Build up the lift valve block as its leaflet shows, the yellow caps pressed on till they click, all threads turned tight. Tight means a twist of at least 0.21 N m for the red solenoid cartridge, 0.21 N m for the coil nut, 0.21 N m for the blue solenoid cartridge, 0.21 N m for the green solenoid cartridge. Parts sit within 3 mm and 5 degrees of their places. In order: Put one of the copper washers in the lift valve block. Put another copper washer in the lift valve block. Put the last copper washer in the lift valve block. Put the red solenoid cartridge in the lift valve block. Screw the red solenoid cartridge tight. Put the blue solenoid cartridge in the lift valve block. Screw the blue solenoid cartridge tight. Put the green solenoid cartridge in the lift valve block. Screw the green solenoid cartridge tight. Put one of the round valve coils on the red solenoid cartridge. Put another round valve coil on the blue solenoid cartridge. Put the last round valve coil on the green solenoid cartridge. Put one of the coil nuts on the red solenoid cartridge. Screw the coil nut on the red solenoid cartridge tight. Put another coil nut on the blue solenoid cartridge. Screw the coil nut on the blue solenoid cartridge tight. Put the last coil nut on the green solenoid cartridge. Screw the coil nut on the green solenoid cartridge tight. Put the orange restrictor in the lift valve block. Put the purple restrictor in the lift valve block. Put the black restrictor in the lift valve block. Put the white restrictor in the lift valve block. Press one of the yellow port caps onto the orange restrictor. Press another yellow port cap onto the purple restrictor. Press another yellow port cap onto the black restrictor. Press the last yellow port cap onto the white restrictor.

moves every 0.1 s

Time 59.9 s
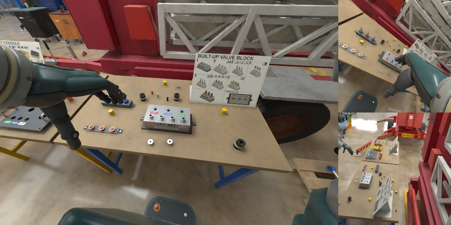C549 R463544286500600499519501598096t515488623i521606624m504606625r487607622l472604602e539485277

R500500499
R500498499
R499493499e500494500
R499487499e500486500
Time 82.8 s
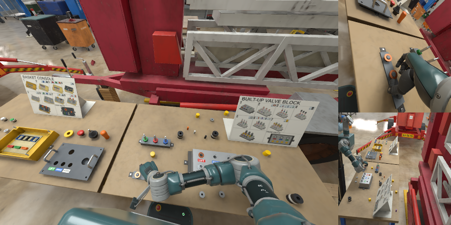C549 R474668283500600500436500577025t516519606i517574608m506544574r490540566l479539560e572611277

R499503499t501504500i501495500
R499502500
Ri500495500
Ri500495500
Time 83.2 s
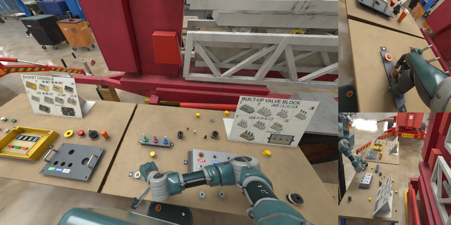C549 R474669283500600500436500577019t517523606i517569608m506544574r490540566l479539560e572612276

R499500499t500503500i500495500
Rt500503500i501495500
Rt500504500i500495500
Rt500501500i500498499l500500499
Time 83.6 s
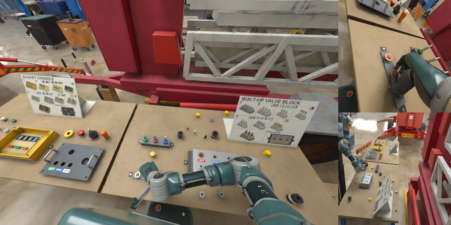C549 R474669283500600500436500577015t517525607i517565609m506544574r490540566l479539560e572612276

Rt500503499i501496498m500500497r500501498l500500498
Rt500503498i501496497r500500497l501500497
Rt500504498i501494497m500500497r500500497
Rm500500497r500500497l501500497
R499501500
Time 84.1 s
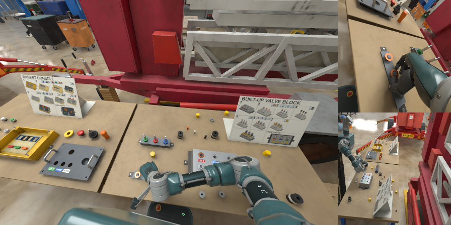C549 R474669283500600500436500577014t517526607i517566608m506544570r491540562l480539556e572612276

Rm500500497r500500497l500500498
hold
Rm500500497r499501497l500501498
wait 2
R499493499m500501498r500501499l500501499e499496505
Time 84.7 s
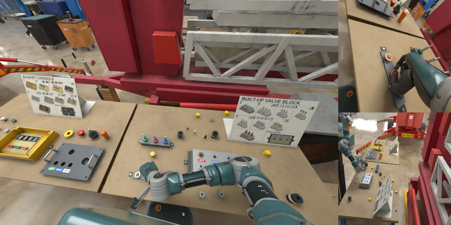C549 R474669283500600500436500577014t517526607i517566608m506544566r490541558l479540553e572612277

R502485501e502492507
R514479512e517483508
R530477523e533473507
R542480529500499500500e544465502
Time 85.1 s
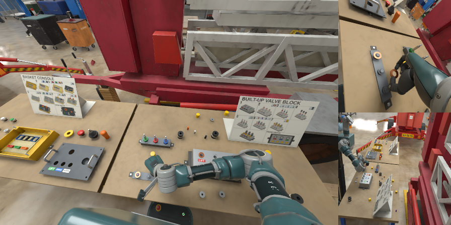C549 R483660290500600500436500577015t517526607i517566608m506545564r490542558l479541552e579605280

R547484530500498500500e547462496
R550487528e548461490
R552488525500499499500e546461484
R553488521501498499500e544460478
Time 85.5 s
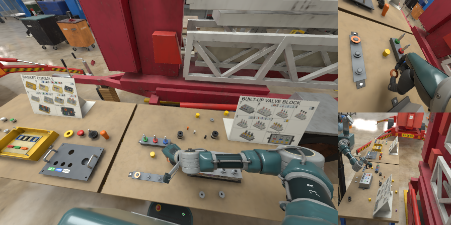C549 R505654302500600500434500576015t517526607i517566608m506545564r490542558l479541552e599588276

R555489518500498500500e541460473
R557490513500498500500e538461468
R558490510e533462465
R558491505500499499500
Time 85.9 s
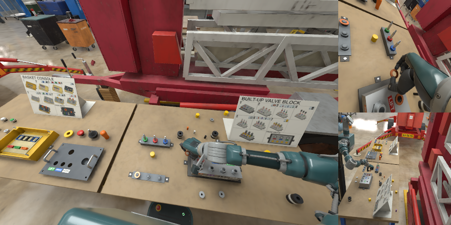C549 R530650308500600501433500574015t517526607i517566608m506545564r490542558l479541552e615572263

R558492501500498499500
R558494496
R556495493500499500500
R550499492
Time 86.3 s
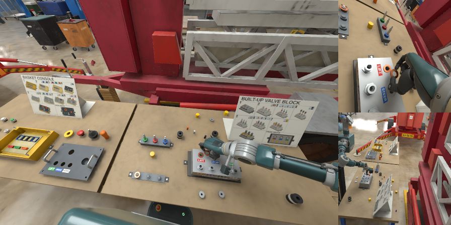C549 R555648306500600501431499573015t517526607i517566608m506545564r490542558l479541552e624558245

R540504492e506493469
R523511495e503503482
R508515497e500506497
R500510499
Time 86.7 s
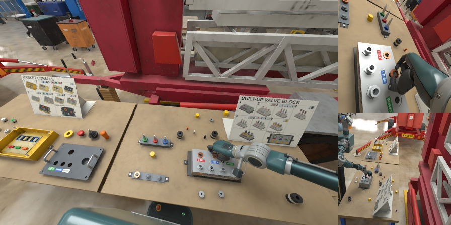C548 R564652305500600501431500572015t517526607i517566608m506545564r490542558l479541552e625558237

hold
hold
hold
hold
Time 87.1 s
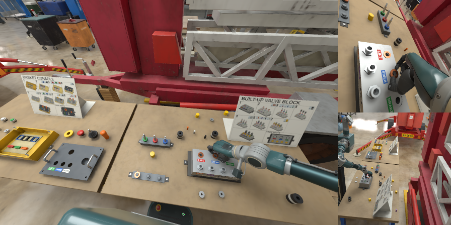C549 R564652305500600500431500572015t517526607i517566608m506545564r490542558l479541552e626558237

R498500499
hold
R498499499
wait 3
R498501499499500499500
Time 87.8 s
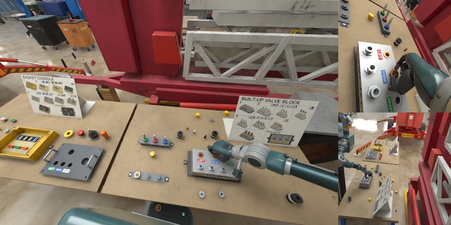C549 R564652304500600500431500572015t517526607i517566608m506545564r490542558l479541552e626558237

R498503499496499498500
R498504499
R498505499498500499500
R498505498
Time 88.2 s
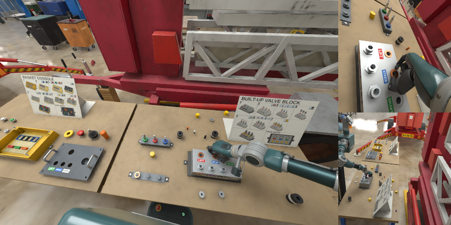C549 R564654304502600496431504572015t517526607i517566608m506545564r490542558l479541552e625558240

R498505498
R498505499
R498504499
R498499499
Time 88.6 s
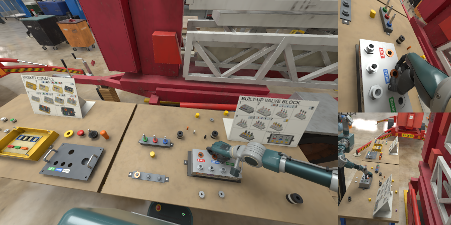C548 R564656304502600496431504572015t517526607i517566608m506545564r490542558l479541552e625559241

R499499499
hold
hold
hold
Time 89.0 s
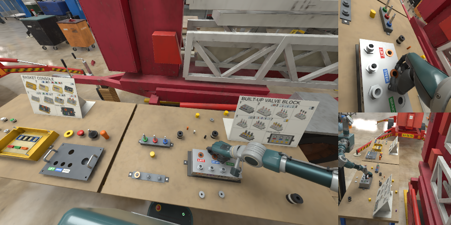C549 R564655304502600496431504572015t518526607i517566608m506545564r490542558l479541552e625559240

R498500499
hold
Re500494504
Re499491508
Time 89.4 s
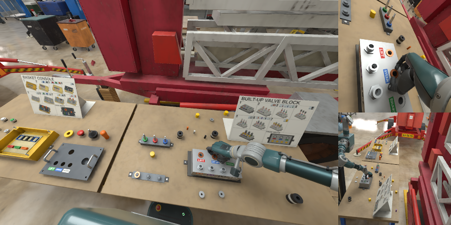C549 R564656304502600496431504572015t518526607i517566608m506545564r490542558l479541552e625558241

Re499486511
Re498485513
Rt498504497i501494498r500501499e498486513
hold
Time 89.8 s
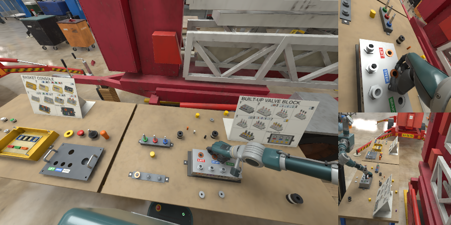C549 R564655304502600496431504572015t517526607i517566608m506545564r490542557l479541552e624552246

hold
hold
hold
R499500499t500502499i501496499
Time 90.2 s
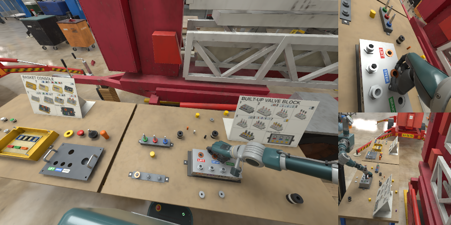C549 R564655304502600496431504572015t516526607i517566609m506545564r490542557l479541552e624552246

R499499499t500501500i500499500
R498498499t500499500i500501500
R498498499t500498500i500502500e498493504
R499496499t500497500i500503500e498493504
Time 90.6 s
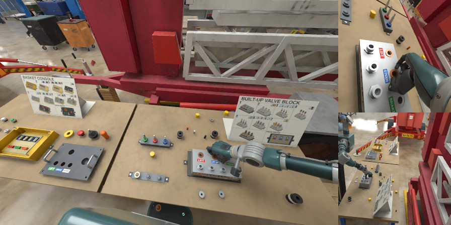C549 R564655304502600496431504572017t516525607i517568609m506545564r490542557l479541552e624551247

R496494500m500499504r500498503l500499502e501497498
R481491502500499500500t500494500i499507499m500500506r500497504l501498503
R464489506500498500500t500496500i499506499m500500506r500499506l500499505
R449493508500496500500i499504499m500500505r500500504e494529516
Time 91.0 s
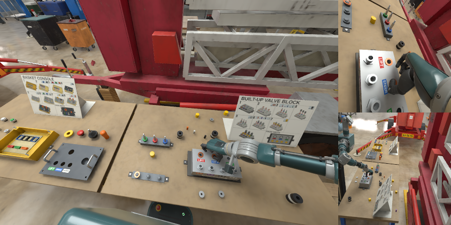C548 R554651306502600496429504570025t516520607i516574608m506544570r490540562l479539556e623552250

R440497508500495500500m500499504r500501503l500500503e489534526
R437500505501495500500r500500502
R436500503502494501500r500500502l501500502
R436502499501494501500m500500501
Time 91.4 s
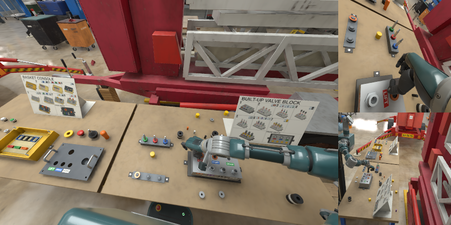C549 R528651308502600497423504564025t516519607i516575608m506543574r490540565l479539559e616566264

R437503495501494501500r500500501l500500501
R437503491501493501500e466524537
R438504488501493501500e462523535
R438504485501493500500e459526531
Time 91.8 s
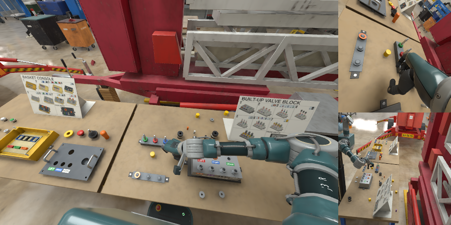C549 R501653304502600498417502556025t516519607i516575608m506544574r490540566l478539560e601577280

R439505481501493501500e457527526
R441505478501494501500e455526522
R443506475501494501500e453525518
R445507473501495501500
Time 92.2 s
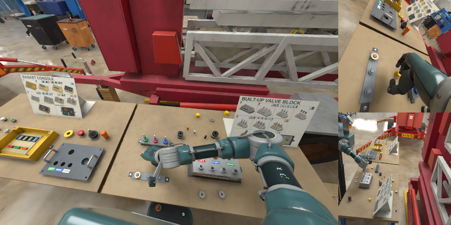C549 R476655295501600499412501548025t516519607i516575608m506544574r490540566l478539560e581588290

R448509472501496500500
R456510474501496500500
R467512479
R482515487500499501500
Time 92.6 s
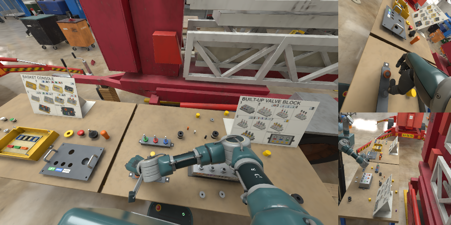C549 R460660285501600500410501544025t516519607i516575608m506544574r490540566l478539560e563599291

R493516494e494508496
R499510499
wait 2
R499500499
R499501499
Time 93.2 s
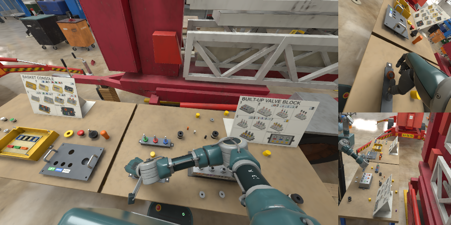C549 R459664285500600500410500544025t516519607i516575608m506544574r490540566l478539560e561601290

R499503499
R500506498
R500509499
R500510499
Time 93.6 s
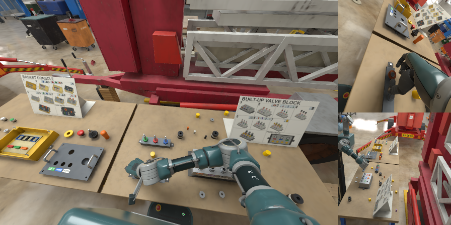C549 R459666284500600500410500544025t516519607i516575608m506544574r490540566l478539560e562602289

R499508499
R499505499t500502500i500497500
R499503500501500500500t501504500i501495500
R499503500i501495500
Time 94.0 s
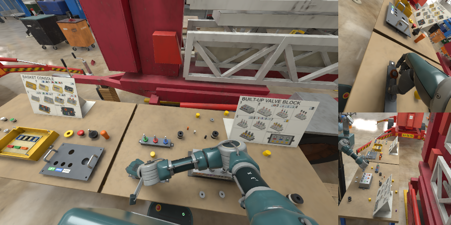C549 R459669284500600500410500544022t516521607i517572608m506544574r490540566l478539560e561604288

Ri501495500
Rt500503499i500495500
Ri500495500
Rt500503500i500495500
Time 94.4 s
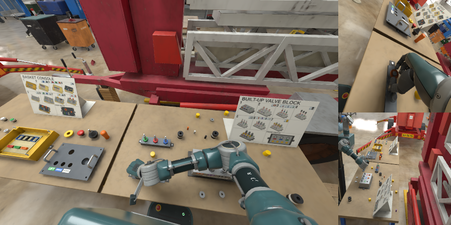C549 R459669284500600500410500544015t517525606i517566608m506544574r490540566l478539560e561604288

Rt501503500i501495500
Rt500499500i500499500
Rt500502498i500497498m500500498r500500498l500500498
Rt500503498i500497498m500500497r500500497l501500497
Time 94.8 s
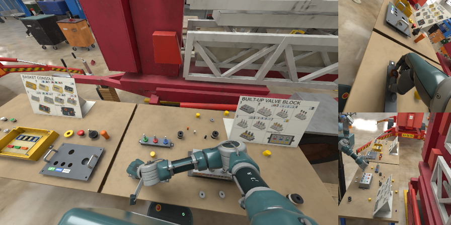C549 R459669284500600500410500544014t517525606i518564608m506544574r490540565l478539559e561604288

Rt500505498i501496498m500500497
Rt500504499m500500497r500500497l501501497
R500500499m500500497r500500497
R500501499m500500497l500500498
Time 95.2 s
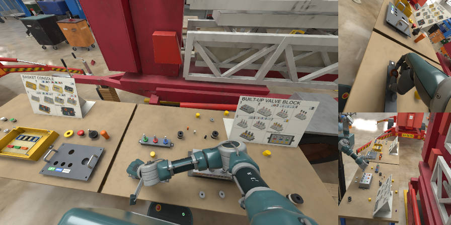C549 R459669284500600500410500544013t517527607i518565608m506544570r490540561l479540555e561604288

Rm500500497r500500497l500500498
hold
Rm500500497r500501498l500501498
hold
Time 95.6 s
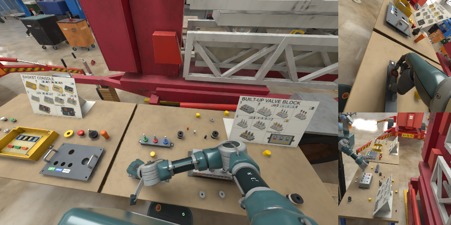C549 R459669284500600500410500544013t517527607i518565608m506544566r490541558l479540553e562604288

R500497500
R500489500m500501499r499501499l500501499
R508481504
R524478512500501500500
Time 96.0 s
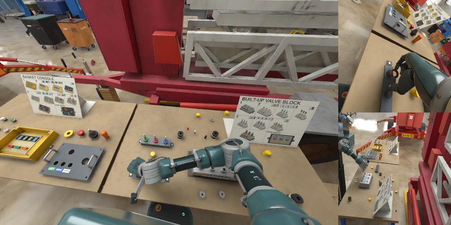C549 R462663286500600501410500544013t517527607i518565608m506545564r490542557l478541552e564602289

R539481519e539472504
R547485522500502500500e545469500
R550489522500502500500e547469494
R551491520500502499500
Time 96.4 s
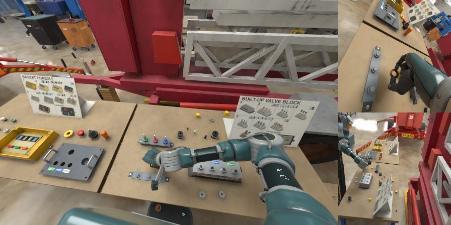C549 R483657296500600501412499547013t517527607i518565608m506545564r490542557l478541552e582590289

R552491518500503499500
R552492516499503500500
R553492515499503500500
R554492513500503500500e537466475
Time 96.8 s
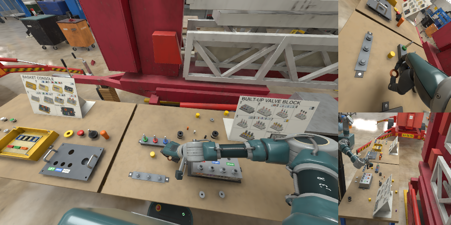C549 R506654303500600500414500551013t517527607i518565608m506545564r490542557l478541552e601577280

R554493510500503499500e534466473
R555493509500503499500e530466471
R555493507500503500500e526466470
R555493504500504500500e523466469
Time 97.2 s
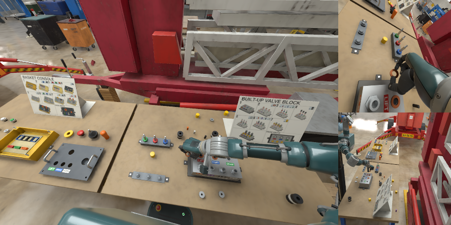C549 R530651307500600501416499555013t517527607i518565608m506545564r490542557l478541552e614563268

R555493502499504499500e521473465
R556494500499503499500e521482457
R556495497500503499500e518490453
R555495495e515498450
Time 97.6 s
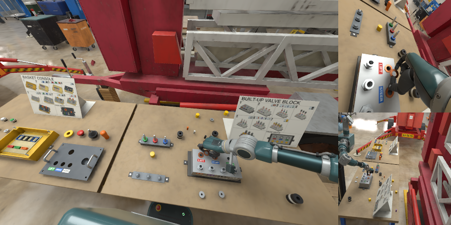C549 R554648307500600500419500559013t517527607i518565608m506545564r490542557l478541552e623555250

R554495494500502500500e511503450
R554497492500502500500e507505453
R549500491
R541504490499501499500
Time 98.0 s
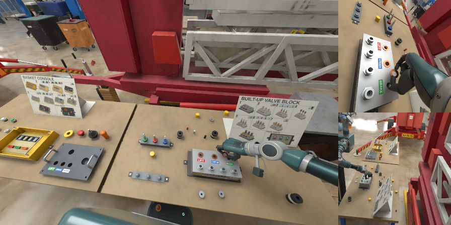C548 R577648304500600500421500561013t517527607i518565608m506545564r490542557l478541552e626556230

R528508493
R513513496
R502512499
R498506500
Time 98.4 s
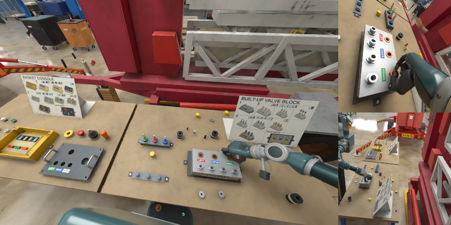C549 R583652302500600499421501561013t517527607i518565608m506545564r490542557l478541552e626557228

hold
hold
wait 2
R498499499
R497498499
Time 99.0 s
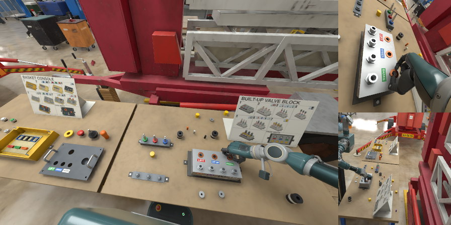C549 R583652302500600499421501561013t517527607i518565608m506545564r490542557l478541552e626557228

hold
hold
hold
R499500499499500501500
R500501499496500503500
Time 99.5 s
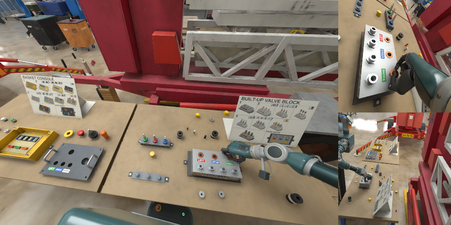C548 R582652302500600499421501562013t517527607i518565608m506545564r490542557l478541552e626557228

R499502499495500503500
R498504499
R498505499
R499505498
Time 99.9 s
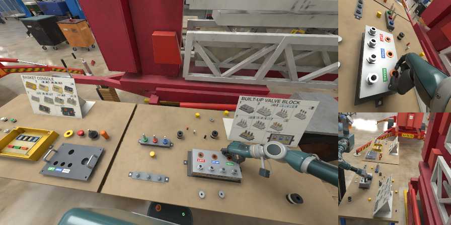C549 R582654302497600494421501561013t517527607i518565608m506545564r490542557l478541552e626558230

R499505499
R498504499
hold
R499499499
